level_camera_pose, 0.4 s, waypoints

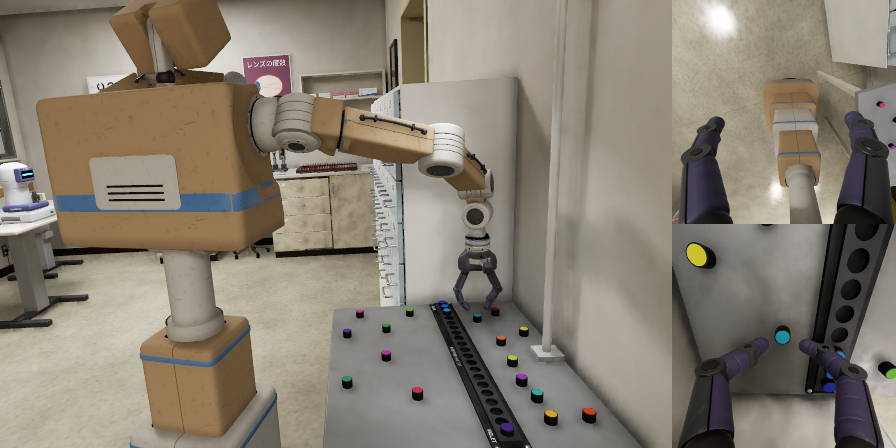R 327 477 1074, 0 100 0, -100 0 3, 32, tips 0 -24 146, 0 24 146. L -279 193 1359, 0 100 0, 96 0 -29, 126, tips 0 75 146, 0 -74 147. Base. Camera 523, -1 22 97, 100 6 0
R582619518500600500400500503032t500500500i500500500 L430548590500600500596500471126t500500500i500500500 B500500500

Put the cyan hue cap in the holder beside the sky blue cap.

R582625519500600500400500503033t500499501i500501500
